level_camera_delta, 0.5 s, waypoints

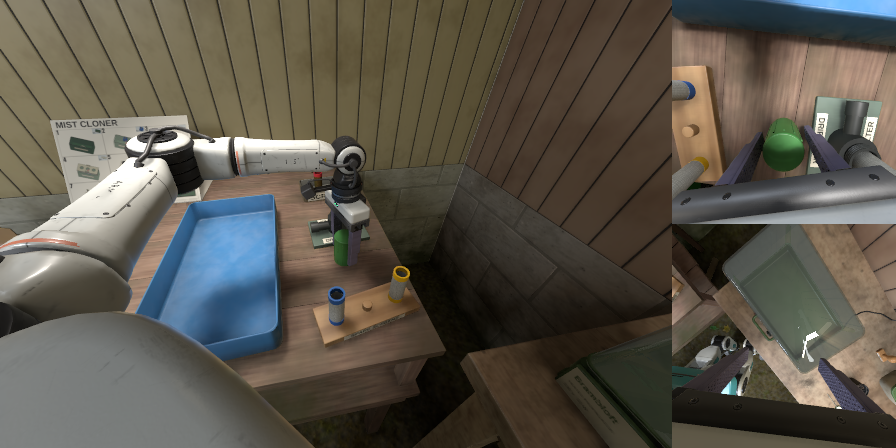R 466 139 -93, 0 100 0, 82 0 -58, 128. L 22 429 435, 0 100 0, -46 0 89, 74. Base. Head 35 38. Camera 1322, 0 62 79, 100 0 0

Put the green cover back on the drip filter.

L500507500500500500460 B500500500
